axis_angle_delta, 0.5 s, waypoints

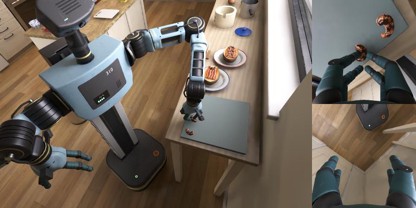R 276 -299 268, 0 0 -100, 48 88 0, 112, tips 19 -66 131, 19 66 131, -19 66 131, -19 -66 131. L 382 233 41, -12 7 -99, -48 -88 0, 11, tips 18 12 131, 19 -15 131, -19 -9 129, -19 9 129. Base. Camera 647 -202 788, -48 40 -78, 75 65 -12

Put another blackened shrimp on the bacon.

right position: 0.0 0.0 0.0; thumb: 0.0 0.0 0.0; index: 0.0 0.0 0.0; middle: 0.0 0.0 0.0; ring: 0.0 0.0 0.0
left position: 0.0 0.3 5.2; rotation: 0.01 0.17 0.99 0.5; gripper: 0.0; thumb: 0.0 -0.3 -0.1; index: 0.0 0.4 -0.2; middle: 0.0 0.0 0.0; ring: 0.0 0.0 0.0
base: 0.0 0.0 0.0
